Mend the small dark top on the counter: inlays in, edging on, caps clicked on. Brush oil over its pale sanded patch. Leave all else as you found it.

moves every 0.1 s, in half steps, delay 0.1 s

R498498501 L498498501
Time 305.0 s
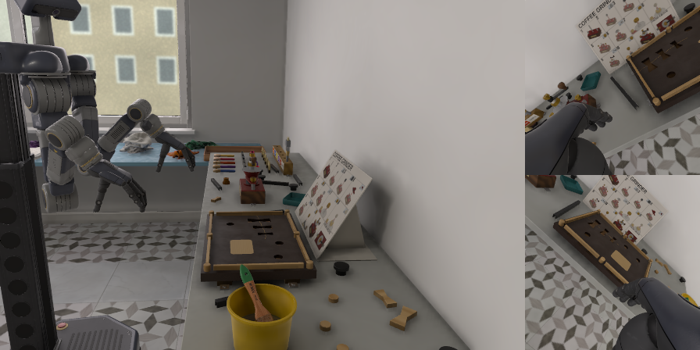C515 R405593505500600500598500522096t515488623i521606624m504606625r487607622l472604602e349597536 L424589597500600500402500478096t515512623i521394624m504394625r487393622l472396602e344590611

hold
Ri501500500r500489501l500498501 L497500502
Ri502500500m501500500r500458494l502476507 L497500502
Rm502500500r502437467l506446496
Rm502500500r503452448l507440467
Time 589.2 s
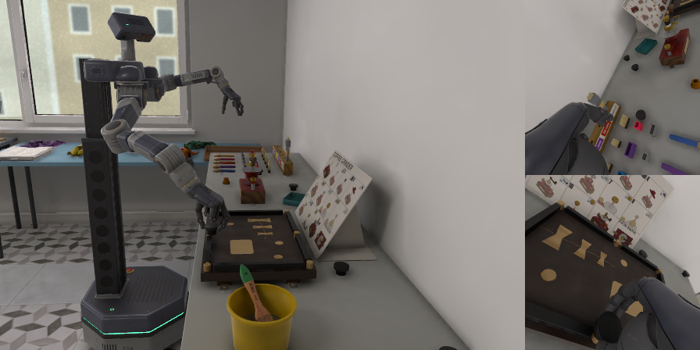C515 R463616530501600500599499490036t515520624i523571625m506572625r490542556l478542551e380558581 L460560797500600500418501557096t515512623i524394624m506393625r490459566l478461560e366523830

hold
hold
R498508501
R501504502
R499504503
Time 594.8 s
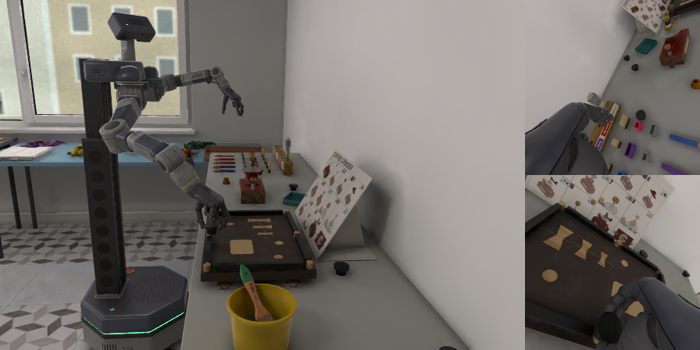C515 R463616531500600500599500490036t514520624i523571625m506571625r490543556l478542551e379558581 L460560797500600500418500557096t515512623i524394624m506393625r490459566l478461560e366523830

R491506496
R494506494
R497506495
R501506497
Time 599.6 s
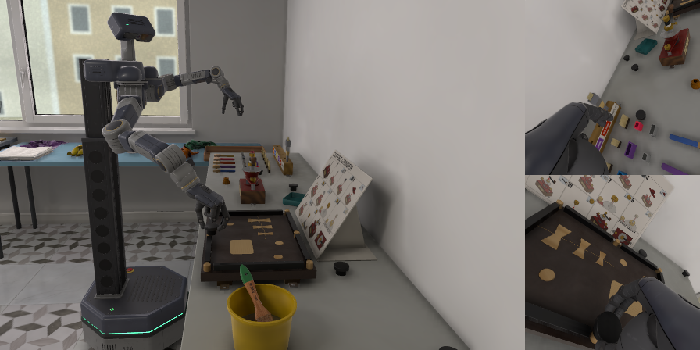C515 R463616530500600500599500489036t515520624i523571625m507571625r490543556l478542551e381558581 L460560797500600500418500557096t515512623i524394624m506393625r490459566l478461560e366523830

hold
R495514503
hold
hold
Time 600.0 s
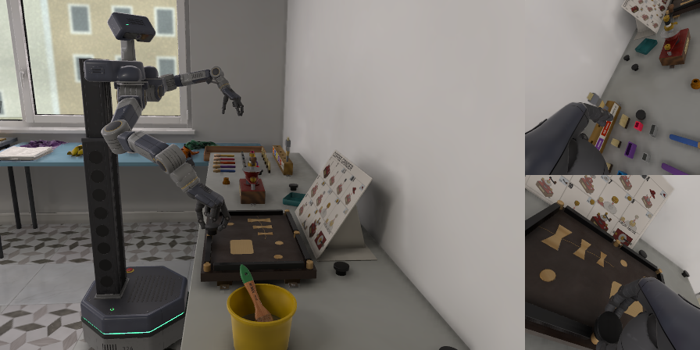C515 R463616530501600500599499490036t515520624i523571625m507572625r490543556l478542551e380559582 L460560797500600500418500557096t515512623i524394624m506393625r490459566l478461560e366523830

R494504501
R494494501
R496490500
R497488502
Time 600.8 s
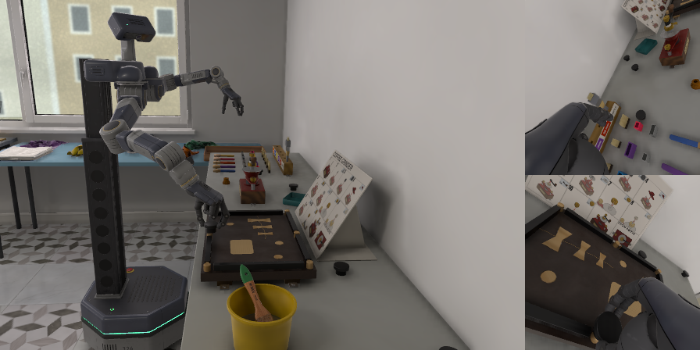C515 R463614530500600500599500490036t515520624i523571625m507572625r490543556l478542551e379558581 L460560797500600500418500557096t515512623i524394624m506393625r490459566l478461560e365523830

hold
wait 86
R493500500e498494497
R488502495
R491502496
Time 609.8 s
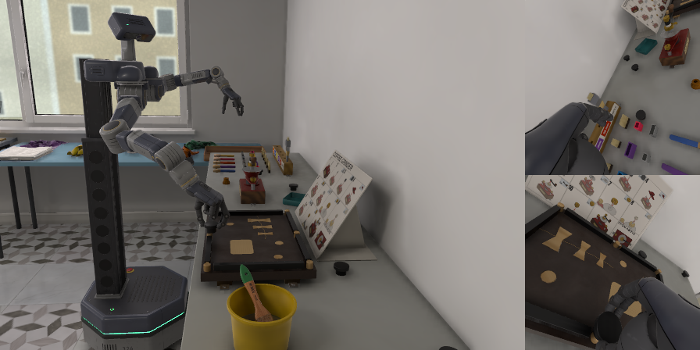C515 R462615530500600500599500490036t515520624i523571625m507572625r490543556l478542551e379557581 L460560797500600500418500557096t515512623i524394624m506393625r490459566l478461560e365523830

R496506500
R498508501
R498508501
R498508501
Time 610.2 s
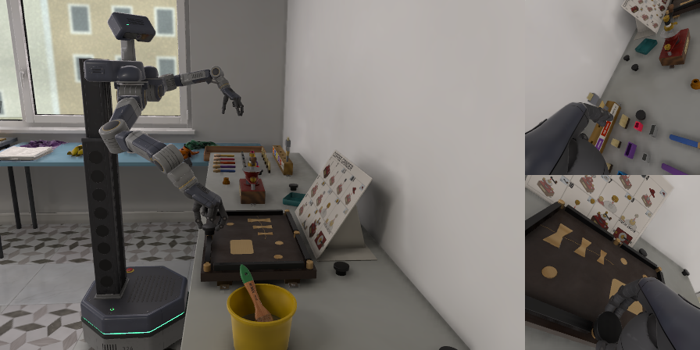C515 R461616530500600500599500489036t515520624i523571625m507572625r490543556l478542551e379558581 L460560797500600500418500557096t515512623i524394624m506393625r490459566l478461560e365523830

R498508501
hold
hold
hold
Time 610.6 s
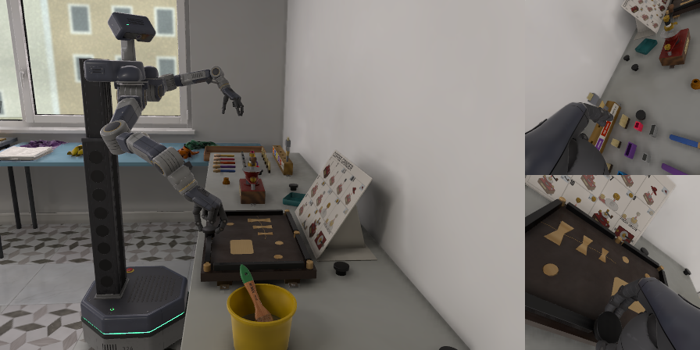C515 R461618530500600500599500490036t515520624i523571625m507572625r490543556l478542551e379559582 L460560797500600500418500557096t515512623i524394624m506393625r490459566l478461560e365523830

R498504501t503533489i498483495m499484494
R498510501t504538486i498480494m499481493
R497516502
R496518500t504538486
R496520500
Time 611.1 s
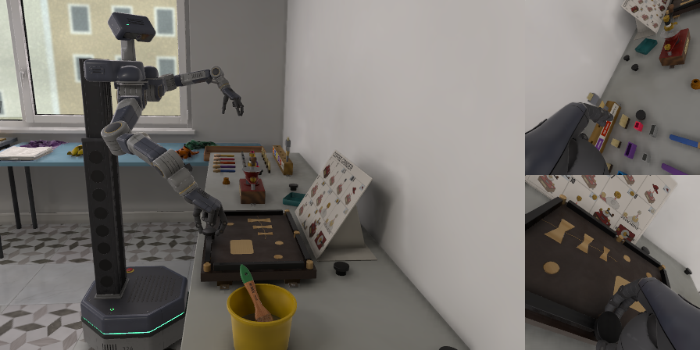C515 R461620530501600500599499490036t515521624i524571625m506571625r490543556l478542551e380560582 L460560797500600500418500557096t515512623i524394624m506393625r490459566l478461560e366523830

R496526500
R496526500
R496524500
hold
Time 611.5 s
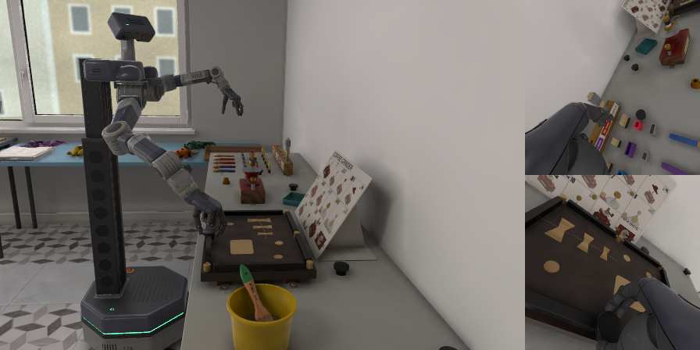C515 R461620530501600499599499489035t515521624i524571625m506571625r490543556l478542551e381560582 L460561798500600499418501557096t515512623i524394624m506393625r490459566l478461560e366523830

hold
R496512500t502522495i499489498m500489497
R498502501500500500500t500502500i500499500m500499500
R498502501t500499500i500501500m500501500
Rt500498500i500503500m500503500
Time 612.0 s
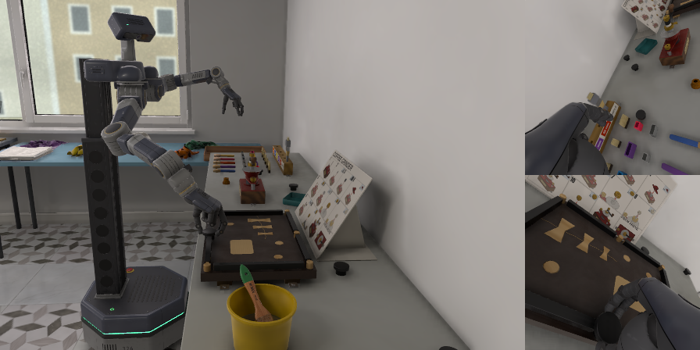C515 R462620530501600499599499489038t515518624i524571625m506572625r490543556l478542551e380560582 L460561797500600500418500557096t515512623i524394624m506393625r490459566l478461560e366523830

Rt500498500i500504500m500504500
Rt500494500i500507500m500507500r500499502l500499501
Rm500506500r500498504l500498504
Rt500497500r500498507l501497504
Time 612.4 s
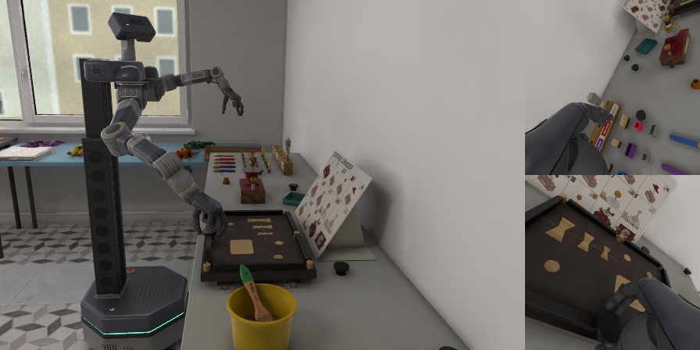C515 R461621530501600499599499489049t515514624i524578625m506578625r490542557l478541551e379561582 L460560797500600500418500557096t515512623i524394624m506393625r490459566l478461560e365523830

Ri499502500l501499505
hold
Rr500500502l500500503
Rt500501500r500500502
Rr500500502l500500502
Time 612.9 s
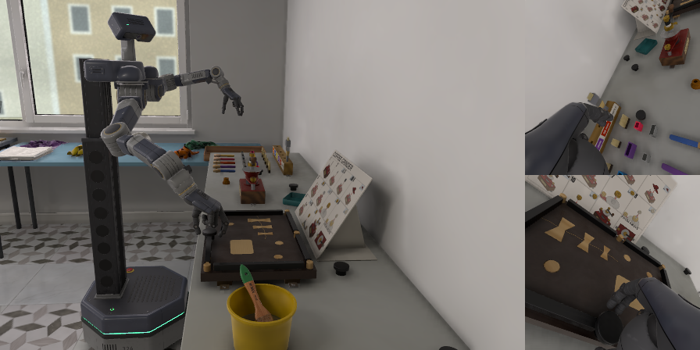C515 R461621530501600500599499489053t515513624i523580625m506580625r490540564l478539558e379561582 L460560797500600500418500557096t515512623i524394624m506393625r490459566l478461560e365523830

Rr500500502
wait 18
R499482510t500496500i500504500m500504500
R499466526500496500500
R502464562500490500500e456498496
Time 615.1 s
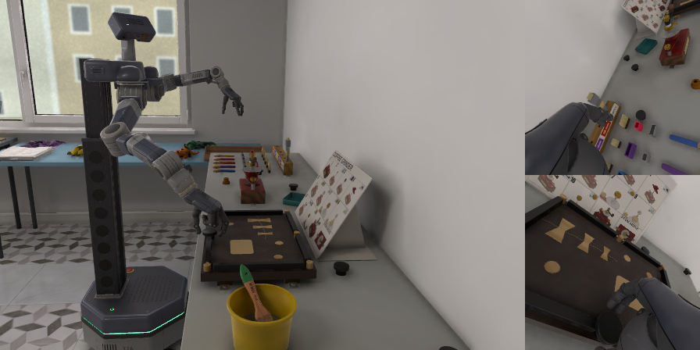C515 R462618531501600500599499490057t515511624i523583625m506583625r490540566l478539559e377560582 L460560797500600500418500557096t515512623i524394624m506393625r490459566l478461560e365523830

R504472597500484500500e447506501
R505482622500480500500e450512506
R506488633500480500500e458514508
R508492637500480500500e470514508
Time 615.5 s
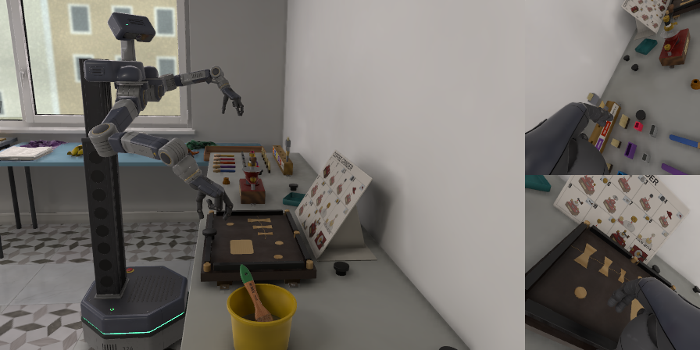C515 R463614553501600499600499502060t515509624i523584625m506584625r490540566l478539559e366562583 L460560797500600500418500557096t515512623i524394624m506393625r490459566l478461560e366523830

R507494635500478500500e482514508
R507494635502478499500e492512507
R507494635503478501500e502508503
R507492635501478502500e513506502
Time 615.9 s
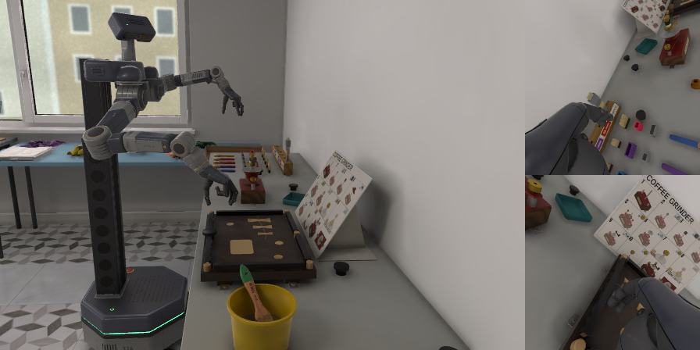C515 R465613579501600499599499516060t515509624i523584625m506584625r490540566l478539559e363564584 L460560797500600500418500557096t515512623i524394624m506393625r490459566l478461560e366523830

R506494633500478500500e522506501
R507494626502480499500e527508503
R506494613502482499500e533506501
R503496584500486500500
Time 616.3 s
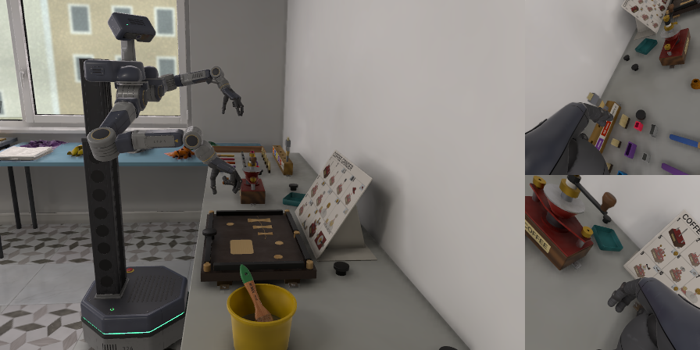C515 R467611611501600499594499533060t515509624i523584625m506584625r490540566l478539559e369566584 L460560797500600500418500557096t515512623i524394624m506393625r490459566l478461560e366523830

R499498554501490502500
R499498526
hold
hold
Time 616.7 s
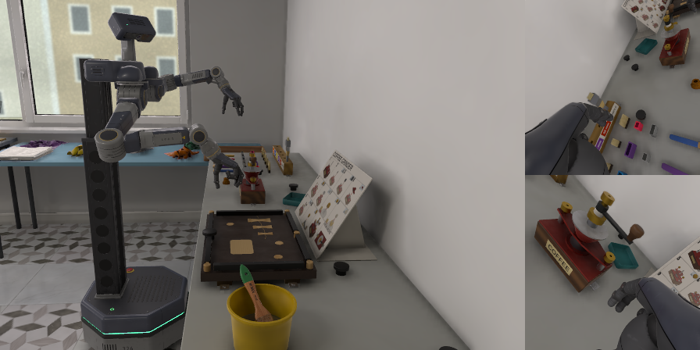C515 R468611621500600499592500539060t515509624i523584625m506584625r490540566l478539559e371566585 L460560797500600500418500557096t515512623i524394624m506393625r490459566l478461560e365523830

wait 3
R499498498
hold
R499500498
hold
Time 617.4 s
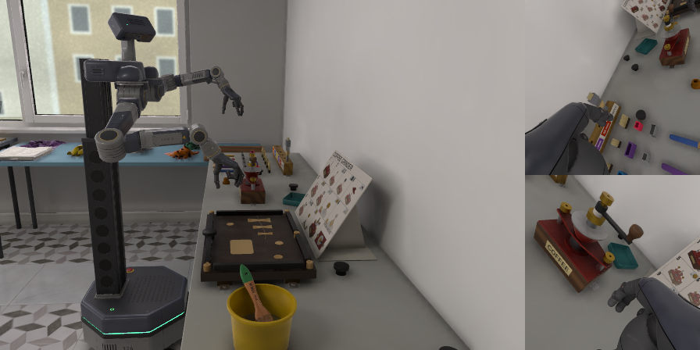C515 R468611621500600500592500539060t515509624i523584625m506584625r490540566l478539559e372566585 L460560797500600500418500557096t515512623i524394624m506393625r490459566l478461560e365523830

hold
hold
B504496500
B512489500
B521480500
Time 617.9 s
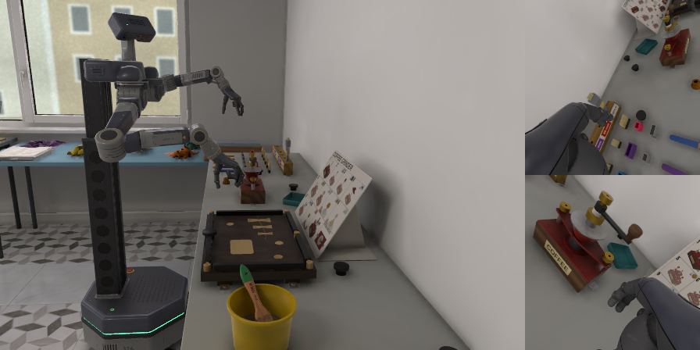C515 R469611620501600499592500539060t515509624i523584625m506584625r490540566l478539559e372567584 L460560797501600499418501557096t515512623i524394624m506393625r490459566l478461560e366523829

B529472500
B536466500
B542461499
B545458499
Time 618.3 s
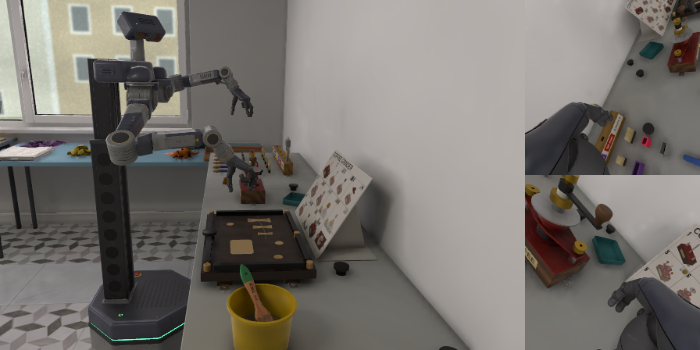C515 R484611608500600500592500539060t515509624i523584625m506584625r490540566l478539559e385567574 L476560784500600500418501557096t515512623i524394624m506393625r490459566l478461560e379523819

B546457500
B545458500
B543460500
B539463500
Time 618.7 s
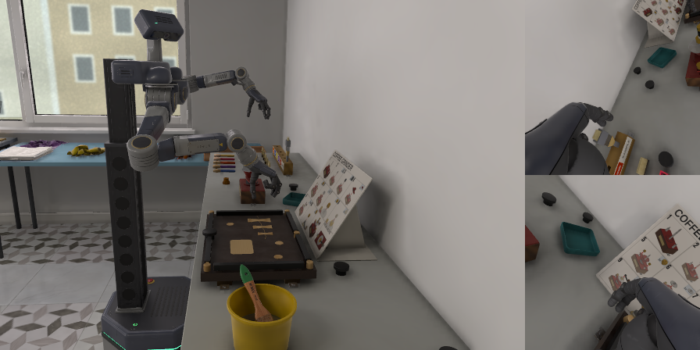C515 R509611589500600500592500539060t515509624i523584625m506584625r490540566l478539559e412567553 L501561765500600500418500557096t515512623i524394624m506393625r490459566l478461560e406523799

B534468500
B526475499
B518483499
R494494506499500498500 B509492500
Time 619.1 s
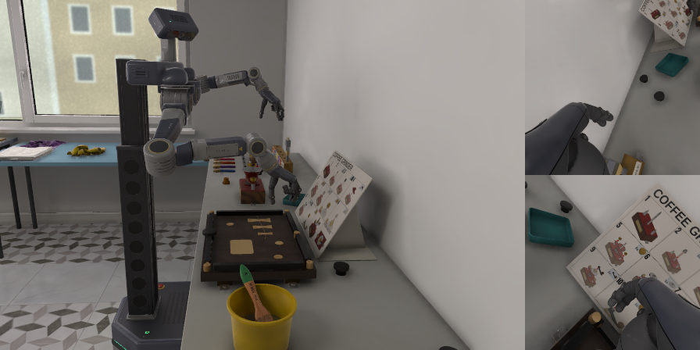C515 R521612579500600500592500538060t515509624i523584625m506584625r490540566l478539559e423566544 L514560755500600500418500558096t515512623i524394624m506393625r490459566l478461560e417523790

hold
hold
hold
hold
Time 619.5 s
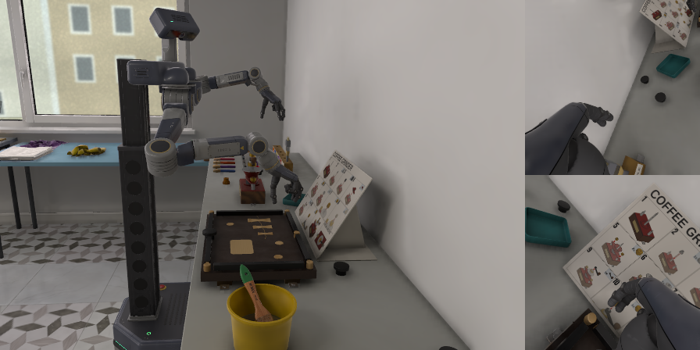C515 R521611579501600499592499539060t515509624i523584625m506584625r490540566l478539559e425567543 L513560756500600499418501557096t515512623i524394624m506393625r490459566l478461560e419523788

hold
hold
hold
hold
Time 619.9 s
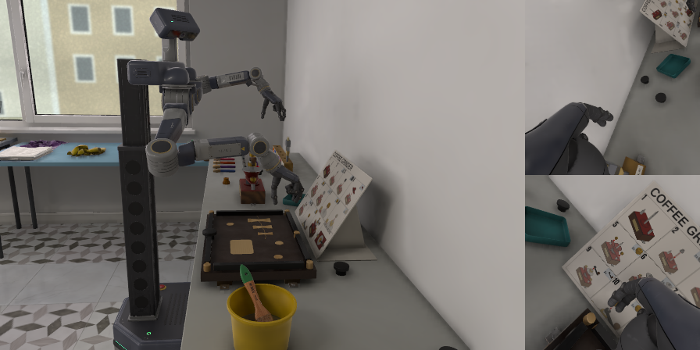C515 R522611579501600500592500538060t515509624i523584625m506584625r490540566l478539559e425567543 L514561755500600500418500558096t515512623i524394624m506393625r490459566l478461560e420523788

hold
hold
R501500518500498500500
R501500541500494500500
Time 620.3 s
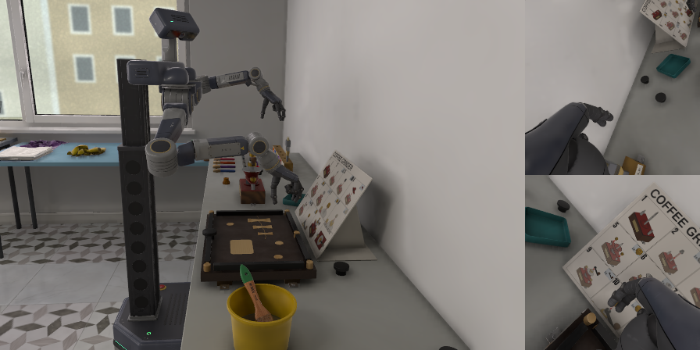C515 R522611579501600500592500539060t515509624i523584625m506584625r490540566l478539559e425567543 L514560755500600500418500557096t515512623i524394624m506393625r490459566l478461560e420523788

R502498571500488500500
R503498596500484500500
R506500613500482500500e565506513
R509500622500482500500e580504518
